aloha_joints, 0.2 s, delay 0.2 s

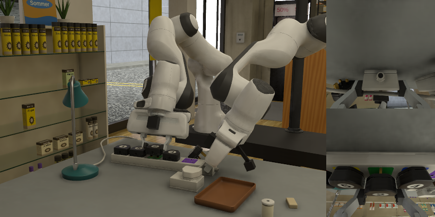R joints -12 49 32 93 -54 23 36, 790 -148 69, 45 11 -89, -25 97 0, 49. L joints 48 55 -33 84 74 49 -98, 738 27 29, 12 -49 -86, 97 24 0, 55. Camera 1699 544 402, -80 -58 -18, -59 81 0
[0.836, 0.952, -0.572, 1.471, 1.291, 0.847, -1.709, 0.69, -0.217, 0.857, 0.551, 1.616, -0.945, 0.403, 0.637, 0.61]

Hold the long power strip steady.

[0.837, 0.952, -0.573, 1.471, 1.290, 0.846, -1.708, 0.56, -0.216, 0.856, 0.550, 1.618, -0.946, 0.400, 0.639, 0.80]
